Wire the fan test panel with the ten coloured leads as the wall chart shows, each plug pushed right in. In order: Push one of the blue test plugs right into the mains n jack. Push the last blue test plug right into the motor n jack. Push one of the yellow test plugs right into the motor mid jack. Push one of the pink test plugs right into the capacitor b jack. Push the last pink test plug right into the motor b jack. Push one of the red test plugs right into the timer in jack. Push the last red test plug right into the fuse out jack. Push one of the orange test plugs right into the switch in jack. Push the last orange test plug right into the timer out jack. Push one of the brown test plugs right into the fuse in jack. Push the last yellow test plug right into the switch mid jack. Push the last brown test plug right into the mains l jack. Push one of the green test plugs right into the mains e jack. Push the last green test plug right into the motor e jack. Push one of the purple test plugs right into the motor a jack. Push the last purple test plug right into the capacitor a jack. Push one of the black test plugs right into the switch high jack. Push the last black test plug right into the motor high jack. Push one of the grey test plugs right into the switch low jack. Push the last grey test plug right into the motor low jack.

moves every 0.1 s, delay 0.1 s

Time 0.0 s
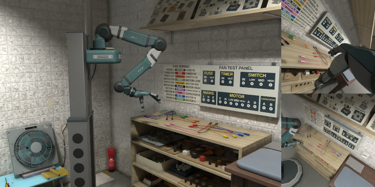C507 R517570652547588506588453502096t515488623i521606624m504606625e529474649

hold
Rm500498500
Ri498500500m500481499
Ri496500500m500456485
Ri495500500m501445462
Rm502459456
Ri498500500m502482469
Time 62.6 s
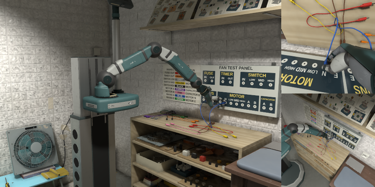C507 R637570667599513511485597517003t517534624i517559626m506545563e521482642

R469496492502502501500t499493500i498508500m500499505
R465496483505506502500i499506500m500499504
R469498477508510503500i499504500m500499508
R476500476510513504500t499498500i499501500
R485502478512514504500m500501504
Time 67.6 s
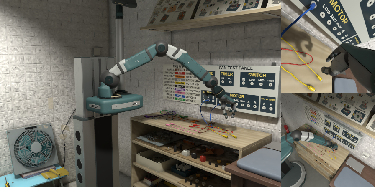C507 R635582618505598483597500525012t515527624i515566625m507543574e530481617

B537500498
B522500499
hold
hold
hold
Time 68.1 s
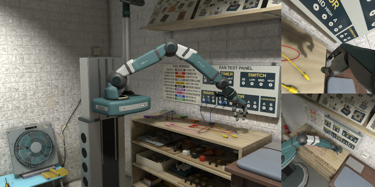C507 R644582607505598483597500525012t515527624i515566625m507543574e541481605

hold
hold
hold
R496510498500501500500
R494521496501502500500
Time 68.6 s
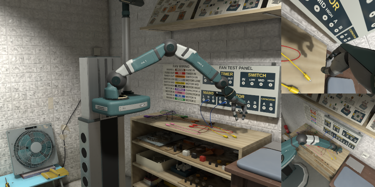C507 R643582608505598483597500525012t515527624i515566625m507543574e540481605

R493530495501502500500
R494533496
R496530498500501500500
R498522499
R499511499
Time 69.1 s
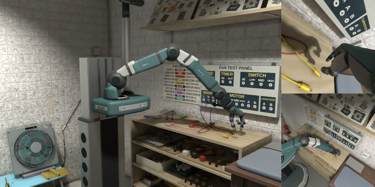C507 R640598606504599484598500522012t515527624i515566625m507543574e544487604

R500503500500500500500
hold
hold
R491505495500501500500
R484512491500502500500
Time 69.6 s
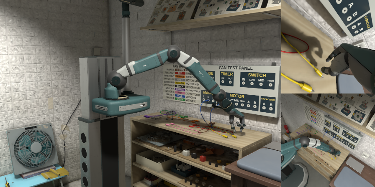C507 R640600606504599484598500522012t515527624i515566625m507543574e545489604

R486516493
R493516497
R498510499
R499503499
hold
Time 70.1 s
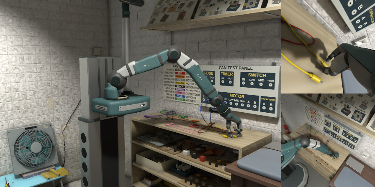C507 R635606604504599484598500520012t515527624i515566625m507543574e545490603

hold
Rt499504500i500496500
Rt500504500
Rt500504500i501495500
Rt500504500i500495500
R500501500t500504500
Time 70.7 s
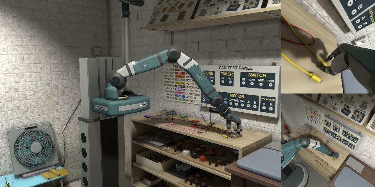C507 R635606603504599484598500520007t515531624i515563625m507543574e545490603

Rt500504500i501495500
Rt500504500i501494500
Rt500504500i501494500
Rt500500499i500497499
Rt500504499i501494498m500500499
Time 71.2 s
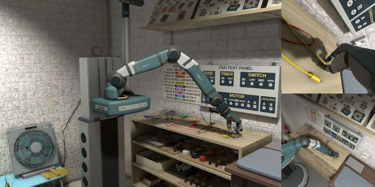C507 R635606603504599484598499520001t515535625i516559627m507543574e545490603

Rt501508497i502490496m500500497
Rt501510497
Ri502490497m500500497
R502501502496495499500i501491497m500500497
R504501504492489498500m500500497
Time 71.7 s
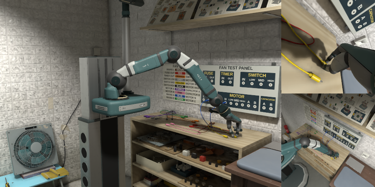C507 R635606603504599484598499520000t515536624i516557626m507543571e545490603

R505501505490486497500m500500497
R505501504489486497500
R504501504489486496500m500500497
R504501505490487495500
R504501505490488494500m500500497
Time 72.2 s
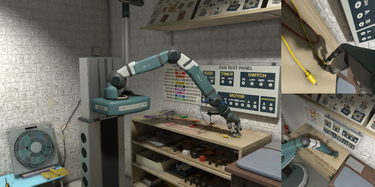C507 R638606605515594469590500543000t515535624i516556625m507544567e545491605

R504502504490488493500
R504502503489488493500
R504502503489489492500t502509497m500501498
R504502503490490491500
R504502503490490491500
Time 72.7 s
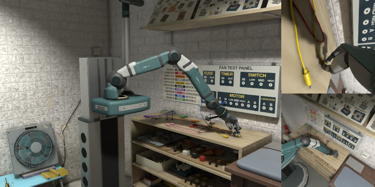C507 R641606606535583457578500562000t514535624i516556625m507544564e546492607

R504503504489490490500
R504503504489491489500
R504503503490492489500
R503503502491493489500t503507498i501494498
R502503501494496493500t501502500i500498500
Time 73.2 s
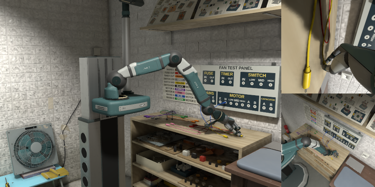C507 R644607608557565450566500575000t514536624i516556625m507545563e547496608

Rt500499500i500501500
R500501500t500497500i500502500
hold
hold
hold
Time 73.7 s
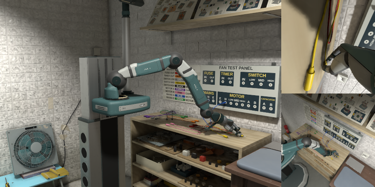C507 R645607608562559449564500577004t514533624i516559626m507545563e548498609

R499500501
R498500502t501504500i500495500m499499511
hold
R499500500500500500500i501494500
Ri501496498
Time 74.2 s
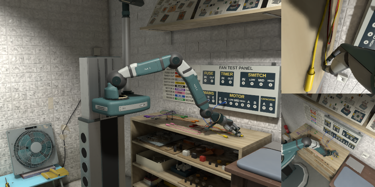C507 R644607609563559449563500577002t514534624i516557626m506543571e548498609

R500501500t501507498i501492497m500500498
R500501500t501508497i501491496m501500497
Rt502510497i502490497
Rt502510497m500500497
Ri502490497m500500497
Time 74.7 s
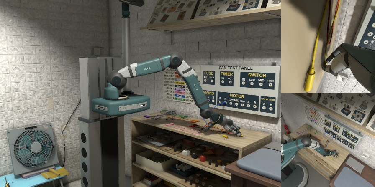C507 R644607609563559449563500577001t514534624i516556626m507544571e548498609

Rm500500497
Rm500500497
R499500500t502512497i502488496m500500497
R499496501t502515495i502485494m500500497
R498490501m500500497
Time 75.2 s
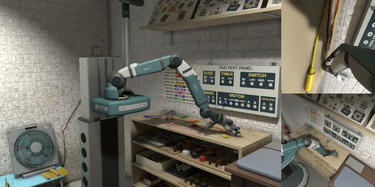C507 R644607609563559449563500577000t515534624i517556626m506544566e548498609

R498484501t502515495
R499483501m500501498
R499489501
hold
hold
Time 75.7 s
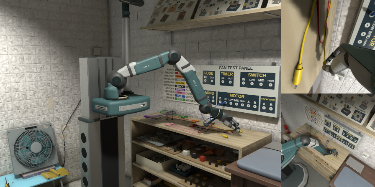C507 R643600610563559449563500578001t515534624i516555626m507545563e546492609

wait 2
R499498500496498498500i503485494
R498497501493496496500t503516495
R497495502490494495500
R496494503487493494500t502516495
R496493503485492493500
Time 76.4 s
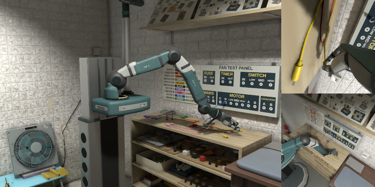C507 R643599610568551448559504581001t515535624i517555626m507545563e546492610

R496493502484492492500
R497493502484492492500
R497493502484493492500
R496493502484494492500
R496493502484494493500
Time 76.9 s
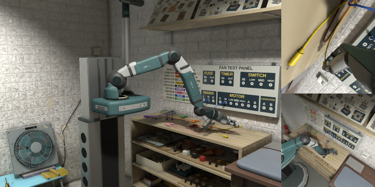C507 R641594612581525447549521585000t514535624i517555626m507545563e546492611

R495492502484494493500
R495491502483495492500
R495490503483495492500
R495488504483495493500t503516495
R494485506483495494500
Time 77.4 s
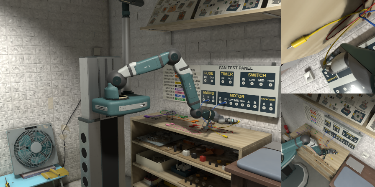C507 R639588613588497453544541580000t514535624i517555626m507545563e546493612

R492482507483495494500
R488476510483495495500
R486470512482494497500
R485467514482494497500
R485466514482494497500
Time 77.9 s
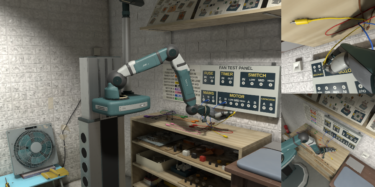C507 R634576619591476467541562567000t515535624i517556626m507545563e542486615

R485467514482494497500
R486468514482494498500
R490475514484494502500
R494483513486495507500
R499492512488496512500
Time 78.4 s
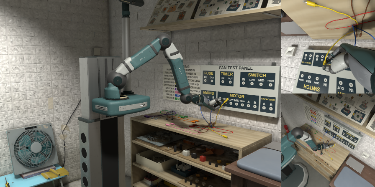C507 R627559628593466487536580548000t515535624i517556626m507545563e532471617

R503500510491497516500
R507505509493497517500
R510507510493498518500t504516495
R513508513494497518500
R518508517494497518500
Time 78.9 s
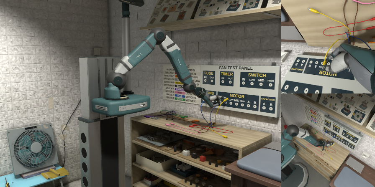C507 R629560634600492498508594534000t515535624i517556626m507545563e525463617

R526508523494496516500
R531509527495496514500
R529510525496497511500
R522511520498498507500
R513511512499499503500
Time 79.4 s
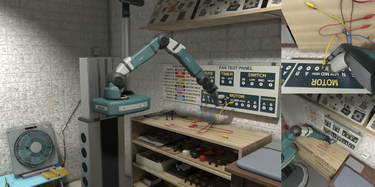C507 R643566645598519504480595525000t516535624i517556626m507545563e531471622

R505509505
R501505502
R500501501500500500500
hold
hold
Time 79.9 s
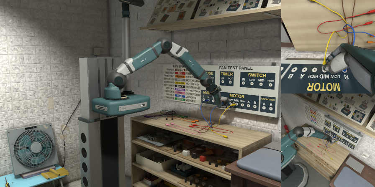C507 R646570649597522505477594524000t516535624i517556626m507545563e535476623

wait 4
R499500499
hold
hold
hold
R502499500497496499500
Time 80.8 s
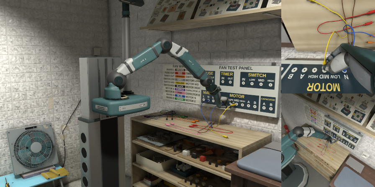C507 R646570649597522505477594524000t516535624i517556626m507545563e535476623

R503499501494493499500
R503499502496495499500
R503500502
R502500502
R502500501
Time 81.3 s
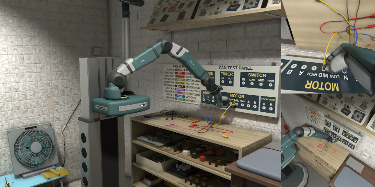C507 R648569650597521510477596517000t516535624i517556626m507545563e535477623

R502499501
R502499501
hold
Rt502516495i501486495
hold
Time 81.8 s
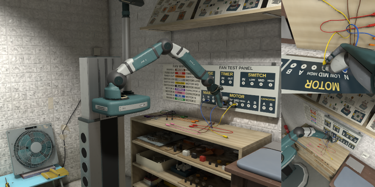C507 R649570650597521510477596517000t516535624i517556626m507545563e536478624

hold
hold
R501500501
R502499502
hold
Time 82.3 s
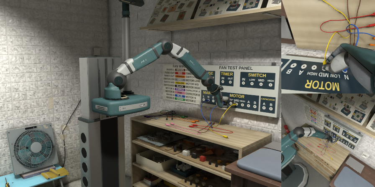C507 R649570650597521510477596517000t516536624i516557626m507545563e536478624

hold
R502500502
hold
hold
hold
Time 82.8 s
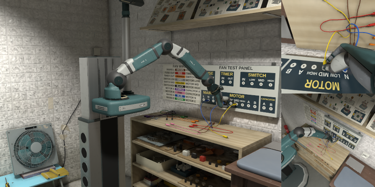C507 R649569651597522510477596517000t516536624i516557626m507545563e536478624

R502499502t501515495i503484494
R503499502
R503500502
hold
hold
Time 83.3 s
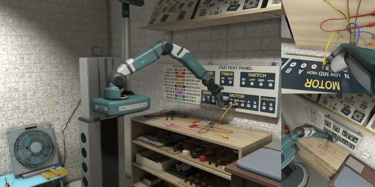C507 R650569651597521510477596517000t515536624i517556626m507545563e536479624

R502500502500499500500
R503499502
R503499503
hold
hold
hold
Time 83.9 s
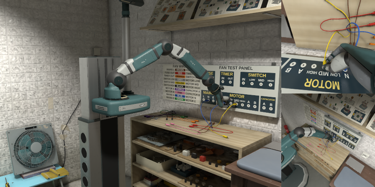C507 R650569651597522511477596517000t516536624i517556626m507545563e536479624

R500500500500500500500
hold
hold
hold
R500500500
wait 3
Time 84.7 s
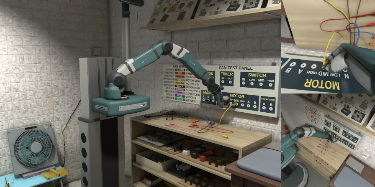C507 R650569651597522511477596517000t515536624i517556626m507545563e536479624

Rt501511496i501488496
Rt500503499i500497499
Rt500499500i500501500
Rt500497500i500503500
Rt500495500i500506500m500500501
Rt500494500i499507499m500500502
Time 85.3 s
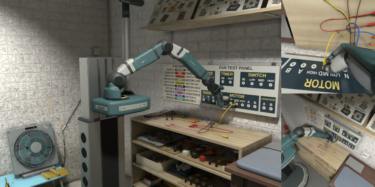C507 R650569651597522511477596517003t515533624i516559626m507545563e536479624

Rt500498500i499504499m500499507
Ri499501499m500499504
R499500499500500499500m500499507
R499501497502501496500i500499500m500500505
R499501495503502494500m500500505
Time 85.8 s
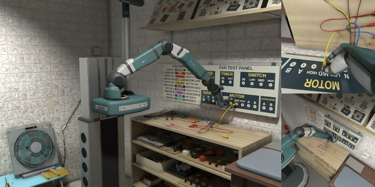C507 R649569651597520511478596517008t515530624i515564625m507543570e536478624

R499501496502502496500
hold
hold
R500500500500500500500t500505500i500495500
hold
Rt500505500i500495500
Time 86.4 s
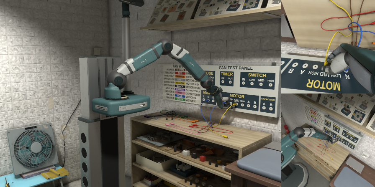C507 R649570650598515509483596520006t515531624i515562625m507544574e536478624

Rt500505500i500496500
Rt500506498i501493498
Rt501517493i503482493m500500498
Rt503527487i505473486m500500497
Rt504529486i506472485m500500497
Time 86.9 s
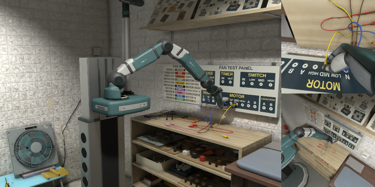C507 R649570650598516509483596520000t515536624i516558626m507544573e536478624

R500499500t504529487i506472486m500500497
R500499501t503521492i504478491m500500497
R502498502t502514496i502486495m500500497
R504498504t502513496i502487495m500500497
R505498505t502516494i503483493m500500497
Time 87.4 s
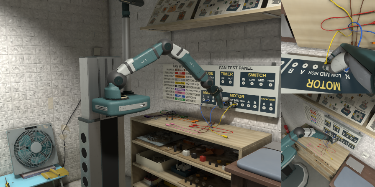C507 R650569650598516509483596520000t515537624i516558625m507544568e536478624

R507498507500499499500t502519493i504481492m500500497
R508497508t501522491i504478490m500500497
R508497507t501525489i503475488
R508498507t502527488i502472486m500501498
Rt502528487i503471485
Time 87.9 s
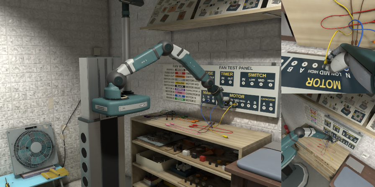C507 R651569651598516510483596520000t517537624i519557625m507544564e537480624

hold
hold
R505496506t502527488i505473487
R501497503t501513495i502486495
R498498500500500499500t500499500i501500500
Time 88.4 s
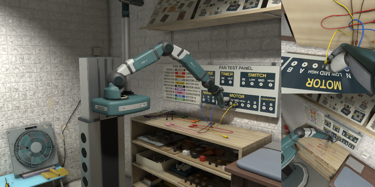C507 R651570651598516510482596520000t517538624i516557625m507545563e537480624

R498498499t500498500i500502500
R497498499t500500499i500500499
R490497501t500499500i499500500
R481496501t500495500i500503499m500500501
R471495493502501500500t499492501i499506500m500500502
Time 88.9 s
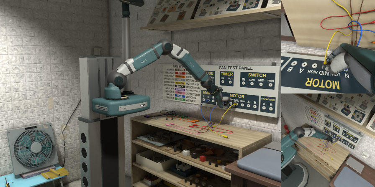C507 R649569651598515510483596520002t517536624i516561625m507545563e535478624

R465496485503504501500m500499507
R468498480506508503500t499496500m500499504
R475500477509512504500t499498500m499499507
R480502477511514504500m499500505
R483502478511514504500m500500505
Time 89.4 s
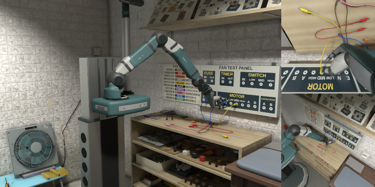C507 R633568643598518501483594531012t516528624i515567625m507544569e528467621

R483502482511514504500
R483501486512514504500
R483503491512513504500
R482503496512512504500
R481504501512512504500
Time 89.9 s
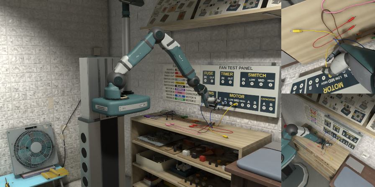C507 R623569634594527480488583554013t515527624i515567625m507543574e523462618

R481504505513512505500
R481505509513512505500
R481506512513511505500
R480506514513511505500
R480505515513512505500
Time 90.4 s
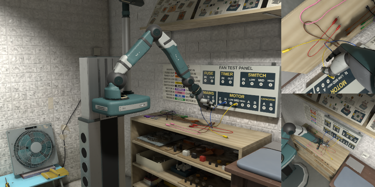C507 R613572637585541468496567574013t515527624i515567625m507543574e520459619

R479506515513512506500
R479506515513512506500
R479506516513512506500
R480505516513512506500
R480506515513512506500
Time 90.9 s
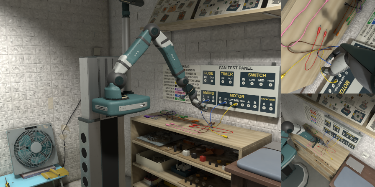C507 R601576644572558462508546588013t515527624i515567625m507543574e516457622

R480506515513512506500
R479506515513512506500
R479506515512512507500
R480506514512512507500
R480506515512512507500
